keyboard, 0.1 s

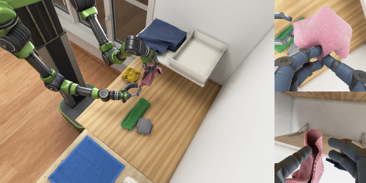R 56 1029 655, 81 11 58, -59 23 78, 26, tips 0 -22 145, 12 21 147, -12 21 146. L 127 824 659, 24 97 -1, 94 -23 24, 0, tips 0 11 144, 12 -6 147, -12 -1 146. Base. Camera 1241, 4 85 52, 100 -5 0

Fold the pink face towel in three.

R> d3 w3
